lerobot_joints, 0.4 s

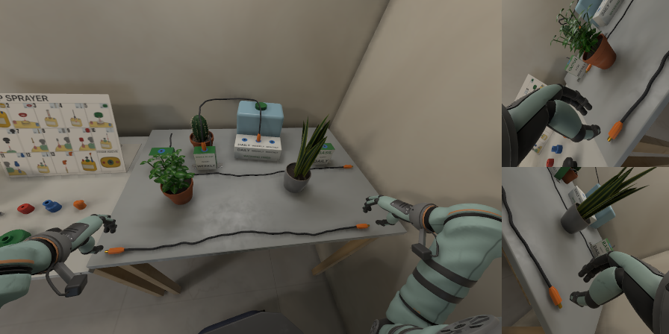R joints 8 16 61 139 100 -137 19, 318 -467 84, 12 -15 -98, 99 13 10, 28, tips 13 19 105, 20 60 106, 6 60 105. L joints 20 51 -8 143 67 -108 63, 433 248 84, 13 12 -98, -95 29 -9, 28, tips 12 -19 104, 20 -60 105, 6 -59 105. Torso joints 164. Base. Head -16 34. Camera 197 -25 518, 65 -23 -72, -27 -96 6
{"right_j1.pos": 7.9, "right_j2.pos": 15.6, "right_j3.pos": 61.0, "right_j4.pos": 138.6, "right_j5.pos": 100.3, "right_j6.pos": -137.3, "right_j7.pos": 18.8, "right_grip.pos": 35, "right_thumb_x.pos": 12.6, "right_thumb_y.pos": 19.1, "right_thumb_z.pos": 104.7, "right_index_x.pos": 20.3, "right_index_y.pos": 59.6, "right_index_z.pos": 105.7, "right_middle_x.pos": 5.6, "right_middle_y.pos": 59.7, "right_middle_z.pos": 105.5, "left_j1.pos": 20.1, "left_j2.pos": 50.9, "left_j3.pos": -7.7, "left_j4.pos": 142.7, "left_j5.pos": 67.2, "left_j6.pos": -108.3, "left_j7.pos": 62.8, "left_grip.pos": 35, "left_thumb_x.pos": 12.3, "left_thumb_y.pos": -19.0, "left_thumb_z.pos": 104.3, "left_index_x.pos": 19.8, "left_index_y.pos": -59.7, "left_index_z.pos": 105.1, "left_middle_x.pos": 5.7, "left_middle_y.pos": -59.5, "left_middle_z.pos": 105.1, "t1.pos": 163.8, "forward.pos": 0.0, "left.pos": 0.0, "turn_left.pos": 0.0, "pan.pos": -16.2, "tilt.pos": 33.7}

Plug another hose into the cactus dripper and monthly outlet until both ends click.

{"right_j1.pos": 7.3, "right_j2.pos": 12.1, "right_j3.pos": 59.1, "right_j4.pos": 138.7, "right_j5.pos": 94.8, "right_j6.pos": -136.1, "right_j7.pos": 11.9, "right_grip.pos": 34, "right_thumb_x.pos": 12.3, "right_thumb_y.pos": 18.9, "right_thumb_z.pos": 104.7, "right_index_x.pos": 20.2, "right_index_y.pos": 59.6, "right_index_z.pos": 105.7, "right_middle_x.pos": 5.6, "right_middle_y.pos": 60.2, "right_middle_z.pos": 105.5, "left_j1.pos": 18.5, "left_j2.pos": 50.0, "left_j3.pos": -10.9, "left_j4.pos": 142.2, "left_j5.pos": 62.9, "left_j6.pos": -107.6, "left_j7.pos": 59.9, "left_grip.pos": 34, "left_thumb_x.pos": 12.4, "left_thumb_y.pos": -19.0, "left_thumb_z.pos": 104.3, "left_index_x.pos": 19.8, "left_index_y.pos": -59.8, "left_index_z.pos": 105.1, "left_middle_x.pos": 5.6, "left_middle_y.pos": -59.5, "left_middle_z.pos": 105.0, "t1.pos": 162.9, "forward.pos": 0.1, "left.pos": 0.1, "turn_left.pos": 0.0, "pan.pos": -16.2, "tilt.pos": 33.7}
